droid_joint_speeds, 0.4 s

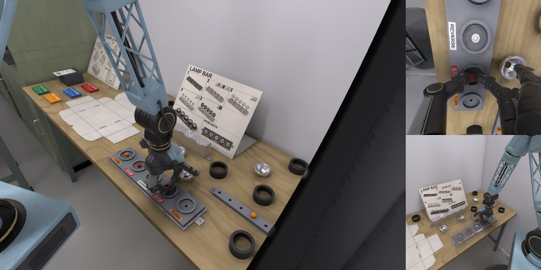R joints 37 24 6 141 -10 11 3, 422 -225 900, 7 -4 -100, 90 -43 8, 8, tips 0 -18 175, 30 96 176, 0 14 177, -30 105 172. Torso joints 529. Camera -55 -470 1487, 79 22 -58, 30 -95 4

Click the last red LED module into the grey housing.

[-0.04, 0.03, -0.05, 0.04, -0.02, -0.13, 0.01, 1.00, 0.000, 0.000, 0.000, 0.000, 0.000, 0.000, 0.000, 0.000, 0.000, 0.000, 0.000, 0.000, -0.001]
